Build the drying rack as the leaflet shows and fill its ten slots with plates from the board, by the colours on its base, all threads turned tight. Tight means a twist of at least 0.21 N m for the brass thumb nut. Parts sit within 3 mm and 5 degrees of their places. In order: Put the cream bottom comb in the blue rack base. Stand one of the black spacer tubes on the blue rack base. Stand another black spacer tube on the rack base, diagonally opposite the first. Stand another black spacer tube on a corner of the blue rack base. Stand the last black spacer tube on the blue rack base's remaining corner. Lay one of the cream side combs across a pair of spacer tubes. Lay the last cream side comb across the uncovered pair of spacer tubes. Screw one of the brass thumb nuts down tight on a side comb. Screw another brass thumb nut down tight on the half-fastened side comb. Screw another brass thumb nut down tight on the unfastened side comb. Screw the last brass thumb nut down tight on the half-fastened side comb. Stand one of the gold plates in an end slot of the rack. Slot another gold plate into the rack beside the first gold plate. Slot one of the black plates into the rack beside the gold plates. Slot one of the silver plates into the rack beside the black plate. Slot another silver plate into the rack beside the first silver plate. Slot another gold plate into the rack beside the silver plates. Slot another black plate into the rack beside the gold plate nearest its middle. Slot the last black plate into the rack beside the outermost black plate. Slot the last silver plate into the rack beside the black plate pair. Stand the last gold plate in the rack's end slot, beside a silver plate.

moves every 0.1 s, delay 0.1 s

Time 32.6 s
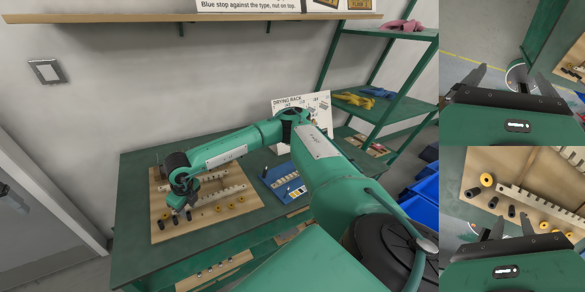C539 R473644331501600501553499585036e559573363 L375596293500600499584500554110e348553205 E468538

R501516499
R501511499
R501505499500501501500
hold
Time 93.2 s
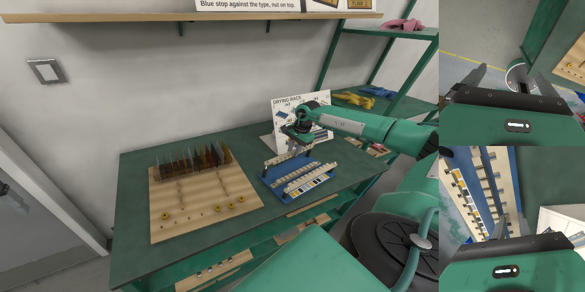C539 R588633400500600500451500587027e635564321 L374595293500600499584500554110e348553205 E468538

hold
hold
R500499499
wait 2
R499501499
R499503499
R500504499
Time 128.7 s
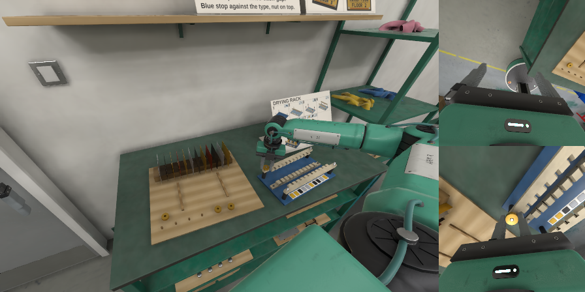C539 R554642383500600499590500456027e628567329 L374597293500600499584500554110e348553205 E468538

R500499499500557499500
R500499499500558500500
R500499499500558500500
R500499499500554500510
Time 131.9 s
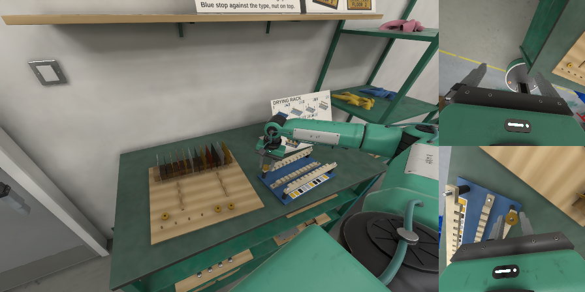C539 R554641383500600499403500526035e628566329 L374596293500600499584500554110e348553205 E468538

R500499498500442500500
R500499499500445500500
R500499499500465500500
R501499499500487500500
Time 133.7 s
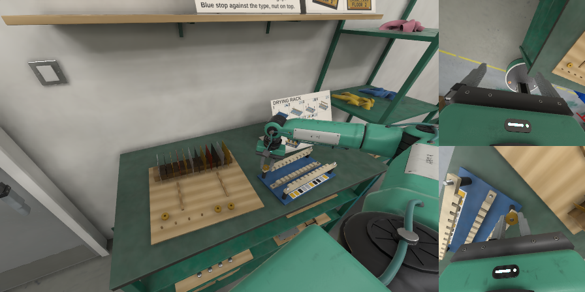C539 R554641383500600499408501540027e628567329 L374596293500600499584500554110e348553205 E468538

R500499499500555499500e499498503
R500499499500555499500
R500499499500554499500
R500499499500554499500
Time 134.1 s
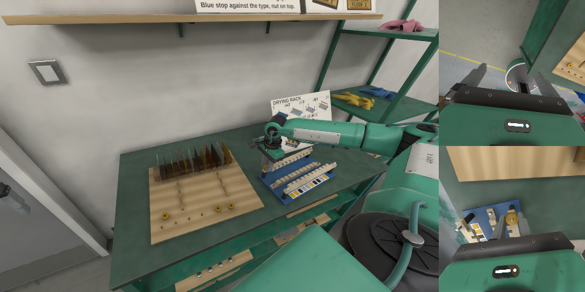C539 R554641383500600499463501593027e628567329 L374596293500600499584500554110e348553205 E468538

R500499499500554499500
R500499499500554500500
R500499499500555500500
R500499499500554500500
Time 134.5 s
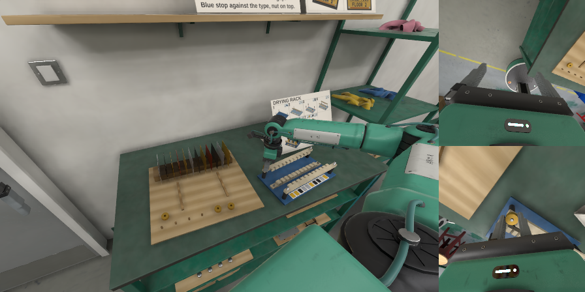C539 R554641383500600499548501588027e628567329 L374596293500600499584500554110e348553205 E468538

R500499499500554499500
R500499499500555499500
R500499499500555500500e499498503
R500499499500554500500
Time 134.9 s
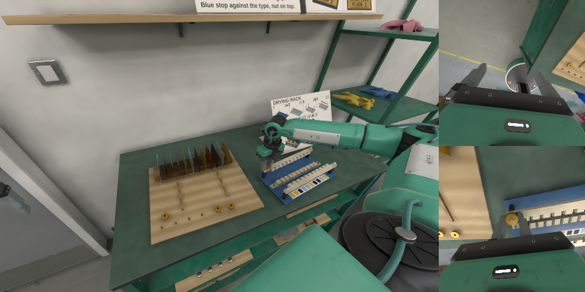C539 R554641383500600499596500529027e628567329 L374596293500600499584500554110e348553205 E468538

R500499499500554499500
R500499499500554499500
R500499499500551499500
R500499499500533500500
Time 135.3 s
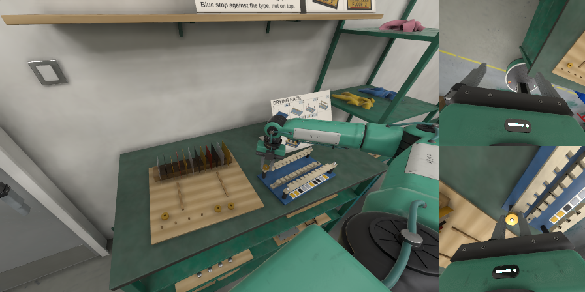C539 R554641383500600499589500455027e628567329 L374596293500600499584500554110e348553205 E468538

hold
R500499499500503500500
hold
hold
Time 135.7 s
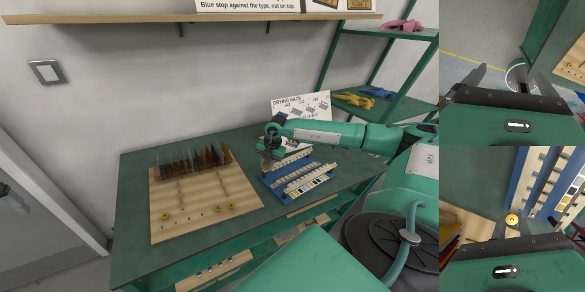C539 R554641383500600499583500445027e628567329 L374596293500600499584500554110e348553205 E468538

R500499499500521500500
R500499499500539499500
R500499499500531499500
R500499499500513500500
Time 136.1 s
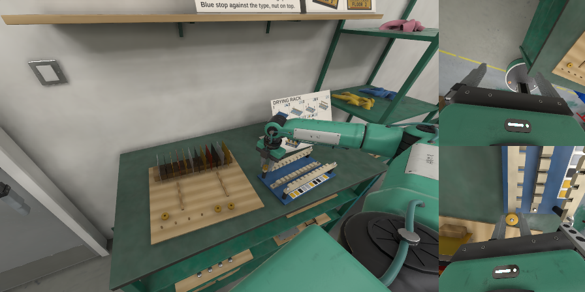C539 R554641383501600499558499419026e628567329 L374596293500600499584500554110e348553205 E468538

hold
hold
R500499499500522500500
R500499499500545500500
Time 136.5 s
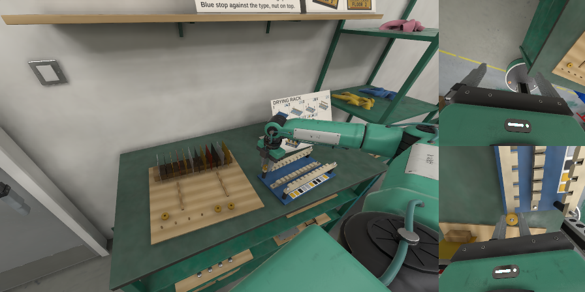C539 R554641383500600499548499412025e628567329 L374596293500600499584500554110e348553205 E468538

R500499499500557500500
R500499499500554499500e499498503
R500499499500536499500
R500499499500515500500
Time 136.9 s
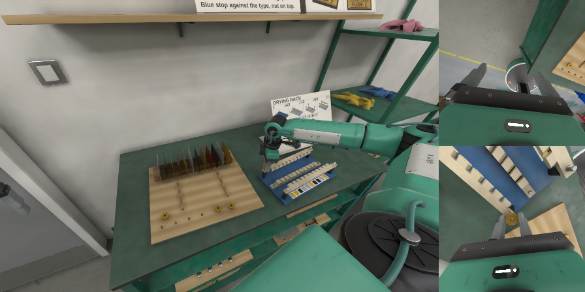C539 R554641383501600499481500402028e628567330 L374596293500600499584500554110e348553205 E468538

hold
hold
R500499499500500500510
R500499499500500500509
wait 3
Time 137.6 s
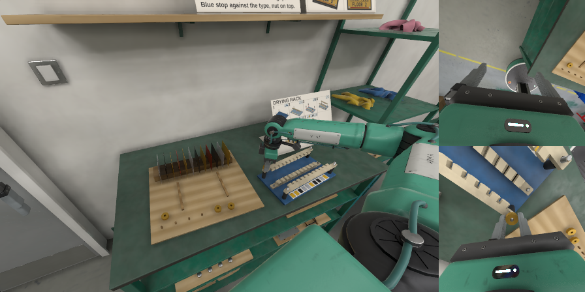C539 R554641383500600499478500402033e628567329 L374596293500600499584500554110e348553205 E468538

hold
hold
hold
R500487498
R498476497500498500500
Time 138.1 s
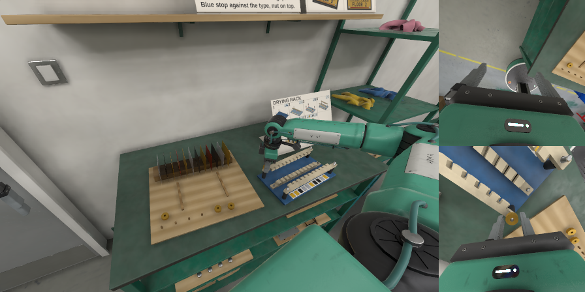C539 R554640383500600499478499402036e628566329 L374596293500600499584500554110e348553205 E468538

R492476491500491500500
R485484484500485500500
R481492480500482500500
R481497481500481500506
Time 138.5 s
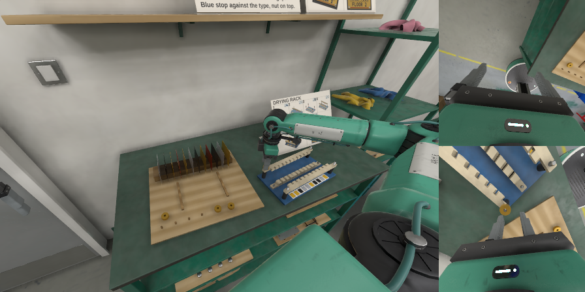C539 R549633378500600499496499400036e628566330 L374596293500600499584500554110e348553205 E468538

R481500481500481500500
R481501480500481500500
R481501480500481500500
R481502480500481500500
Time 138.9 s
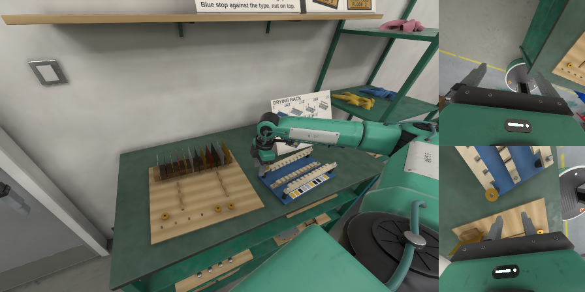C539 R541633370501600499524499403042e625567332 L374596293500600499584500554110e348553205 E468538

R481503480500481500500
R481503480500481500500
R481503481500481501500
R481504481500481501500e488502511
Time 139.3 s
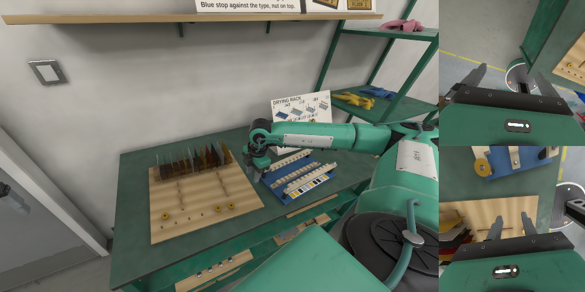C539 R533635362500600500550499413042e622569336 L374596293500600499584500554110e348553205 E468538

R481505480500481500500e488501512
R481504480500481500500
R481505480500481500500
R481506481500481500500
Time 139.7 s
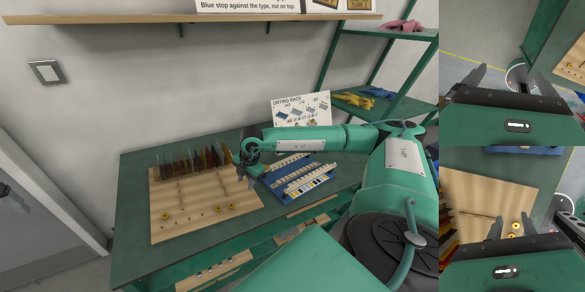C539 R526637355500600500569499428042e618569339 L374596293500600499584500554110e348553205 E468538

R481507481500481500500
R481508481500482501500
R481512481500482501500
R483515482500483500500
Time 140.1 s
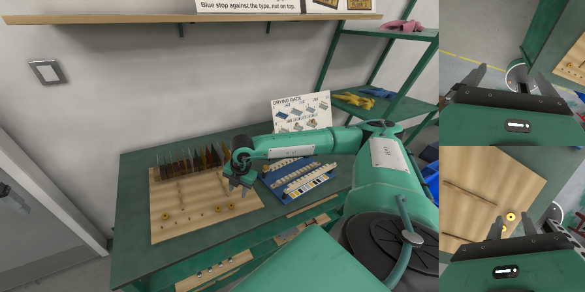C539 R517641347500600500587500451042e610573345 L374596293500600499584500554110e348553205 E468538

R489519487501488500500
R495519494501494500500
R499513497
hold
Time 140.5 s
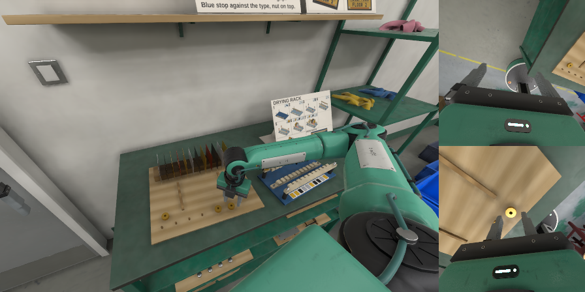C539 R514648343501600500593499462042e606576347 L374596293500600499584500554110e348553205 E468538

hold
hold
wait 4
R500508500
R499516500e495503503
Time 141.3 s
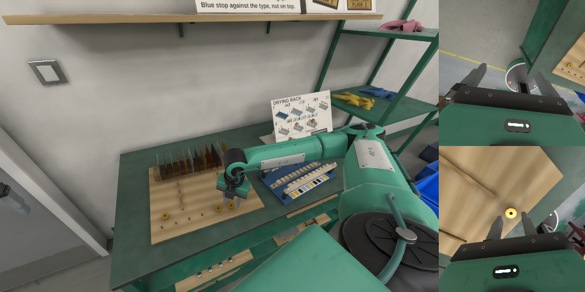C539 R514649343500600500592500462042e605577348 L374596293500600499584500554110e348553205 E468538

R499519500
R499514500
R500508499
hold
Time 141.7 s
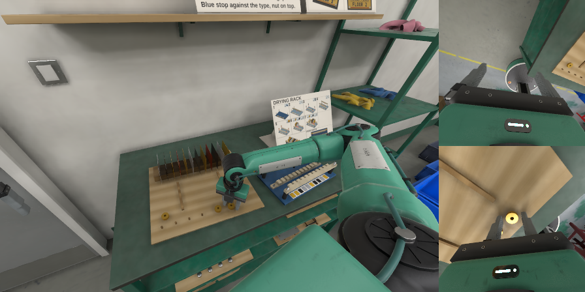C539 R513656344501600500592500462042e604579348 L374596293500600499584500554110e348553205 E468538

hold
R500499499500500501474
hold
R501499499500500500500
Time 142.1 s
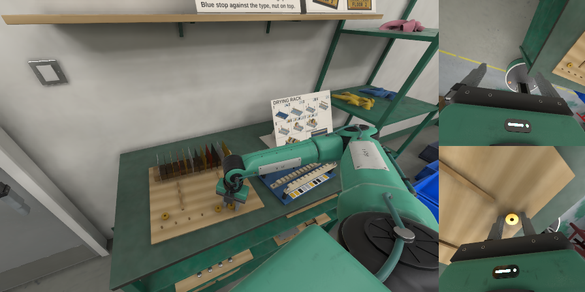C539 R513656344500600500592500462027e604579348 L374596293500600499584500554110e348553205 E468538

hold
hold
hold
R501486500
R503473501500498500500
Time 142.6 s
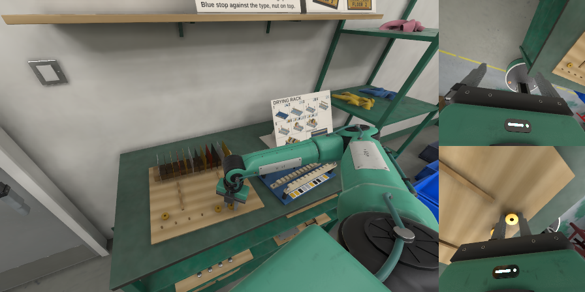C539 R513656344500600500592500462027e604579348 L374596293500600499584500554110e348553205 E468538

R509464506500492500500
R517462510500487500500
R522468513500483500500
R523476515500482500500
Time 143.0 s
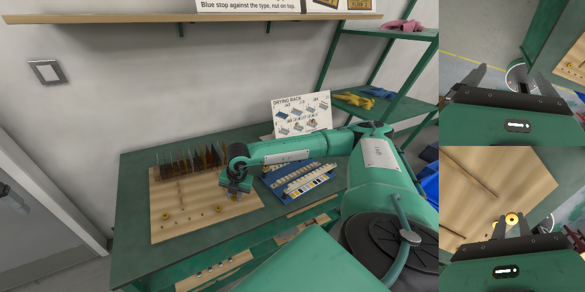C539 R518641347500600500597500474027e612572344 L375596293500600499584500554110e348553205 E468538

R523484516500481499500
R523488516500481500500
R523491515500481500500
R524492515500481500500
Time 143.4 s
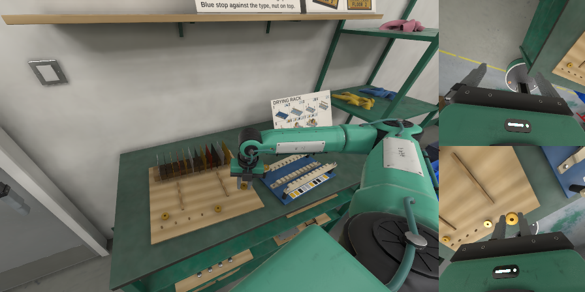C539 R528635354500600500600500501027e620568337 L374596293500600499584500554110e348553205 E468538

R523493516500481500500
R523495516500481500500
R523496515501481500500
R523497515501481500500
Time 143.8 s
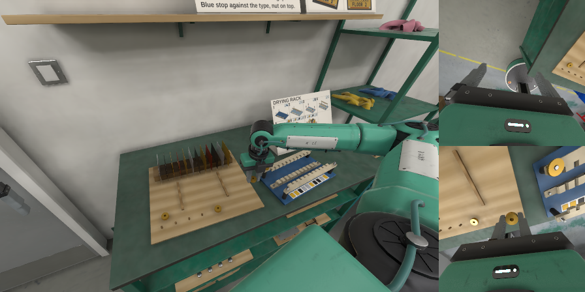C539 R537633361500600499596500529027e626566331 L374596293500600499584500554110e348553205 E468538

R523497515500481500500
R523497515500481499500
R523497515500481500500
R523497516501481500500
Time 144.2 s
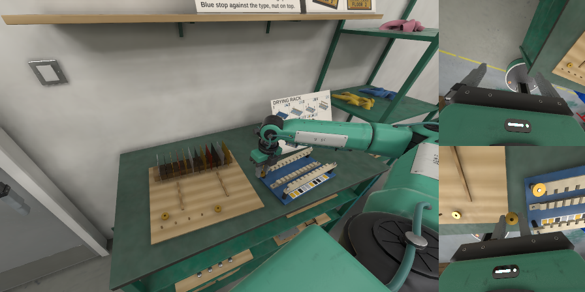C539 R547632368500600500584500554027e630565327 L374596293500600499584500554110e348553205 E468538

R523497516501481500500
R523497515500481500500
R523497515500481500500
R523497515500480500500
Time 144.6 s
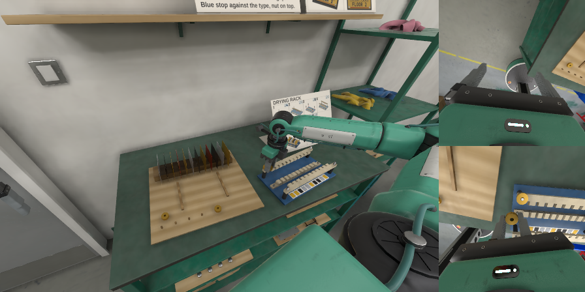C539 R556631375500600499567500575027e634564322 L374596293500600499584500554110e348553205 E468538

R523497515501481500500
R523497515501481500500
R523497515500481500500
R523497515500481499500
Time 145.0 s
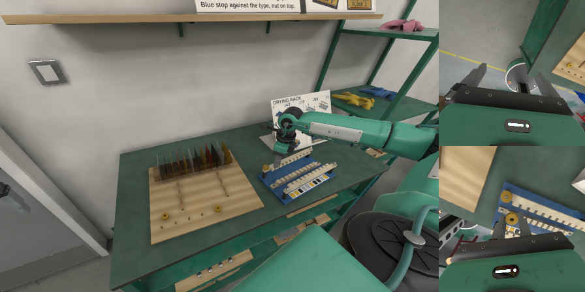C539 R566631381500600500543500590027e636563320 L374596293500600499584500554110e348553205 E468538

R523497516500481499500
R523497516501481500500
R523496515501481500500
R523496515500481500500
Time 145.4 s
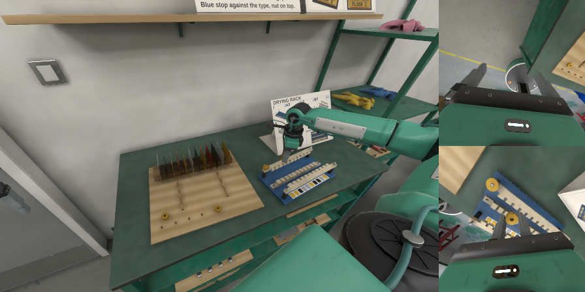C539 R574630387500600500521500598027e636563319 L374596293500600499584500554110e348553205 E468538

R523497515500481500500
R522497515500481500500
R522497515501481500500
R523497515501481500500
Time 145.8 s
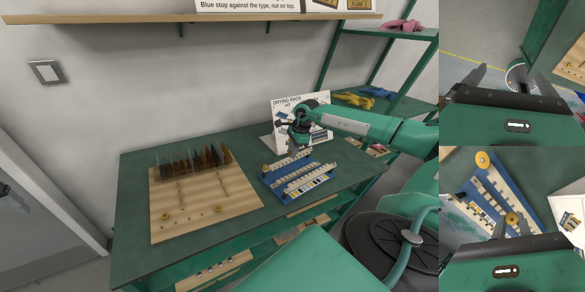C539 R585629395500600499490501599027e637563318 L374596293500600499584500554110e348553205 E468538

R523497515500481500500
R523496515500481499500
R522497515501481499500
R523497515501481500500
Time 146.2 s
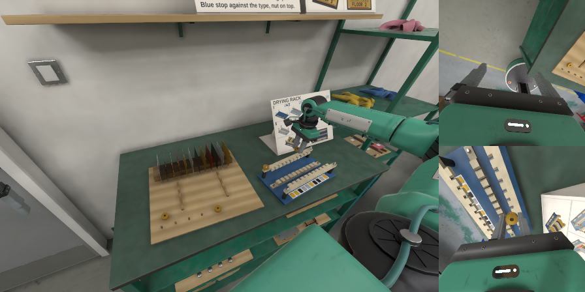C539 R594628402500600499463501593027e636563319 L374596293500600499584500554110e348553205 E468538

R523497515500481500500
R523497515500481500500
R522498515500481500500
R522499515501481500500
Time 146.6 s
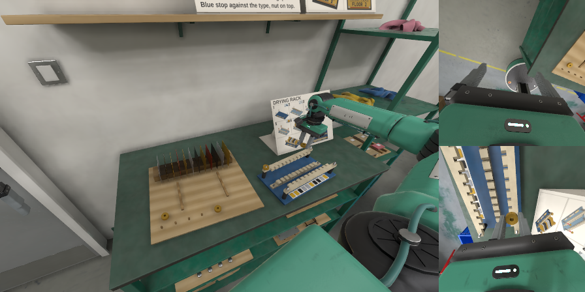C539 R603628408500600499442501581027e635563321 L374596293500600499584500554110e348553205 E468538

R522500515501480499500
R523500515501481499500
R523502515500481500500e491502513
R521505514500482500500e490500513 Le501499502
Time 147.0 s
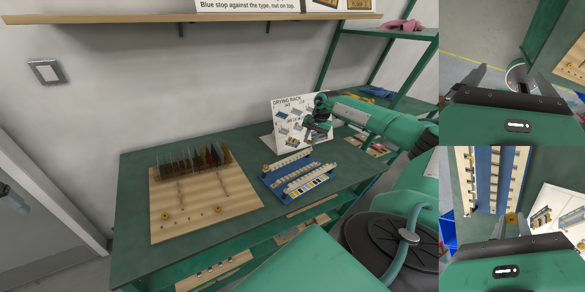C539 R612628415500600499422500562027e632564324 L374596293500600499584500554110e348553205 E468538

R516510511501487500500
R510512507501492499500
R505511502500496499500
R501506500
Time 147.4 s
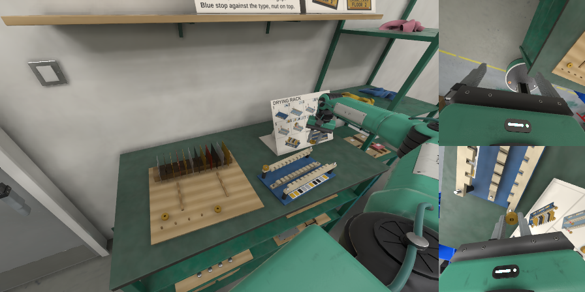C539 R620634420500600499411501545027e629566328 L374596293500600499584500554110e348553205 E468538

R499502498
hold
hold
hold
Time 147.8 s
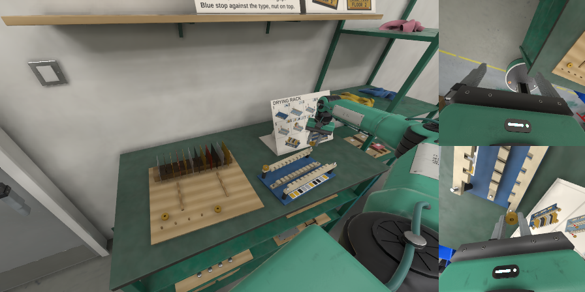C539 R620635420500600499410501544027e629566328 L374596293500600499584500554110e348553205 E468538

hold
hold
R499498499
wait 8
R500499498
R500501498
R501502497
R501502497
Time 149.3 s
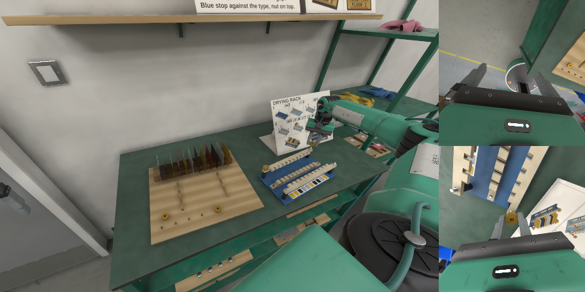C539 R620636420500600499410501544027e629566328 L374596293500600499584500554110e348553205 E468538

R500501498
R500501499
R500502499
R500503498
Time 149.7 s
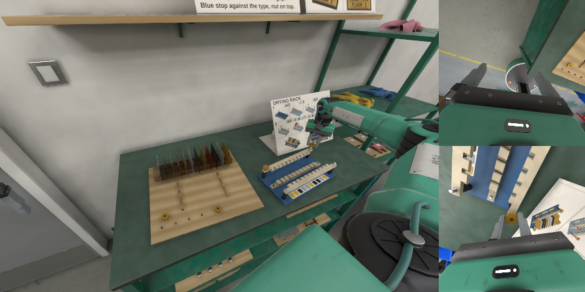C539 R620637420500600499410501544027e629566328 L374596293500600499584500554110e348553205 E468538

R499504498
R500507499
R500505499
R500503499
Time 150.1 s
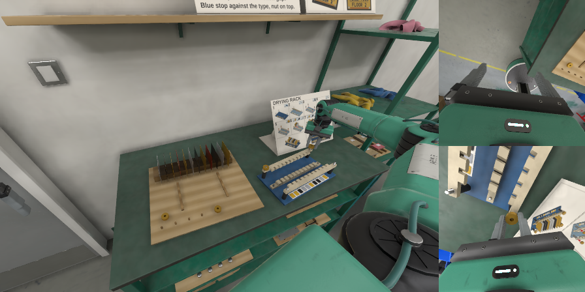C539 R620640419500600499410501544027e629566328 L374596293500600499584500554110e348553205 E468538

hold
hold
hold
R500500499500522500500
R500500499500544500500
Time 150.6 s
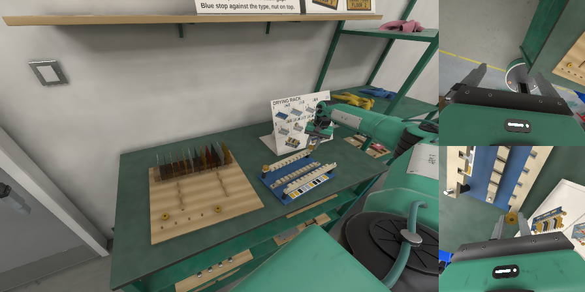C539 R620640420500600499410501544027e629567329 L374596293500600499584500554110e348553205 E468538

R500500499500556500500
R501501498500556500500
R501501498500557500500
R500501498500557499500
